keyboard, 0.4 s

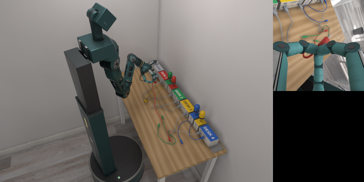R 94 1004 1221, 51 60 -61, -59 -27 -76, 0, tips 0 -10 138, 5 3 135, -9 5 138. Base. Camera 1287, -3 67 74, 100 4 0

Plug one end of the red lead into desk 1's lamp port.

> z20 thumb 0 -1 2 index 1 1 3 middle -1 1 2 B 0 0 14.1
